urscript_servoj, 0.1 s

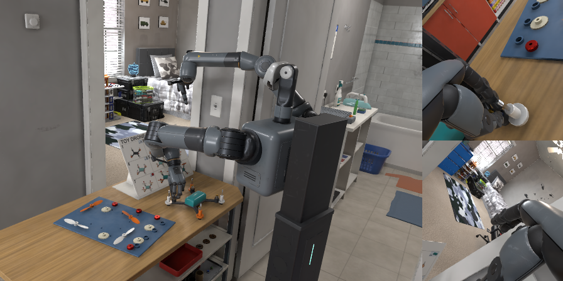R joints 142 21 -134 58 -75 70 -110, 685 -26 470, 24 -36 -90, 86 -36 37, 96, tips 17 -13 122, 29 106 123, 6 107 125, -18 107 121. L joints 78 43 -103 70 -65 91 23, 475 157 53, 3 0 -100, 97 -22 3, 4, tips 16 -36 123, 24 -55 124, 6 -59 124, -13 -42 56. Torso joints 634. Base. Camera -689 1024 828, 70 -64 -32, -65 -75 8
servoj([2.4705, 0.3726, -2.3313, 1.0158, -1.3161, 1.2280, -1.9215]) # right
rq_move(0) # right
set_thumb([0.017, -0.013, 0.122]) # right
set_index([0.029, 0.106, 0.123]) # right
set_middle([0.006, 0.107, 0.125]) # right
set_ring([-0.018, 0.107, 0.121]) # right
servoj([1.3675, 0.7481, -1.7951, 1.2165, -1.1363, 1.5810, 0.3974]) # left
rq_move(244) # left
set_thumb([0.016, -0.036, 0.123]) # left
set_index([0.024, -0.055, 0.124]) # left
set_middle([0.006, -0.059, 0.124]) # left
set_ring([-0.013, -0.042, 0.056]) # left
set_torso([0.634])
set_base([0.000, 0.000, 0.0000])

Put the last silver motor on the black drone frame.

set_index([0.029, 0.106, 0.124]) # right
servoj([1.3611, 0.7402, -1.7969, 1.2027, -1.1386, 1.5771, 0.3911]) # left
rq_move(255) # left
set_thumb([0.017, -0.046, 0.120]) # left
set_index([0.024, -0.051, 0.123]) # left
set_middle([0.006, -0.054, 0.122]) # left
set_base([0.000, 0.000, 0.0003])
